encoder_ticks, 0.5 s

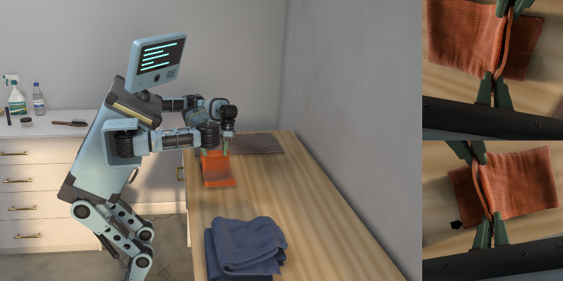R joints 121 -1 -92 105 76 -103 103, 411 52 916, 33 -18 -93, 0 -98 19, 6. L joints 111 24 -78 92 -88 91 67, 512 55 914, -8 -19 -98, 0 98 -19, 6. Torso joints 378. Base. Camera 232 -1832 1772, 10 92 -38, 99 -10 1
3430,2032,1002,3243,2913,878,3225,6,3313,2325,1164,3100,1046,3082,2809,6,378,0,0,2048

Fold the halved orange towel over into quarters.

3410,1924,938,3120,2914,836,3197,6,3211,2432,1212,3156,1059,2956,2723,5,378,0,0,2048
